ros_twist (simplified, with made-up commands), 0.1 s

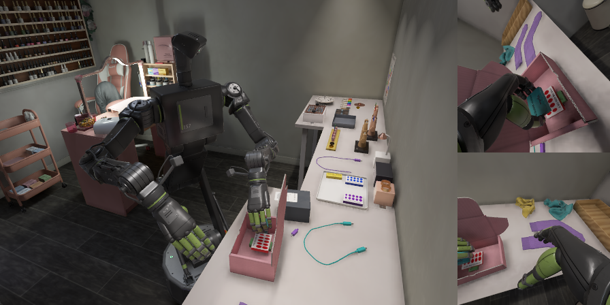R 638 -262 243, -10 47 -88, 100 5 -9, 96, tips 15 -12 123, 21 106 124, 4 106 125, -13 107 122, -28 104 102. L 570 -2 102, 19 18 -96, -68 73 0, 58, tips 15 -11 124, 21 -83 126, 4 -84 125, -12 -78 121, -27 -79 109. Base. Camera 1171 -463 774, -77 44 -46, 52 85 -5

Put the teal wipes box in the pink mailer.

right_twist: {linear: {x: 0.000, y: 0.000, z: 0.000}, angular: {x: 0.00, y: 0.00, z: 0.00}}
right_gripper: {position: 0.096}
right_thumb: {thumb_x: 0.000, thumb_y: 0.000, thumb_z: 0.000}
right_index: {index_x: 0.000, index_y: 0.000, index_z: 0.000}
right_middle: {middle_x: 0.000, middle_y: 0.000, middle_z: 0.000}
right_ring: {ring_x: 0.000, ring_y: 0.000, ring_z: 0.000}
right_little: {little_x: 0.000, little_y: 0.000, little_z: 0.000}
left_twist: {linear: {x: 0.020, y: -0.006, z: -0.124}, angular: {x: 0.00, y: 0.00, z: 0.00}}
left_gripper: {position: 0.043}
left_thumb: {thumb_x: 0.000, thumb_y: 0.000, thumb_z: 0.000}
left_index: {index_x: 0.000, index_y: 0.000, index_z: 0.000}
left_middle: {middle_x: 0.000, middle_y: 0.000, middle_z: 0.000}
left_ring: {ring_x: 0.000, ring_y: 0.000, ring_z: 0.000}
left_little: {little_x: 0.000, little_y: 0.000, little_z: 0.000}
cmd_vel: {linear: {x: 0.000, y: 0.000}, angular: {z: 0.00}}
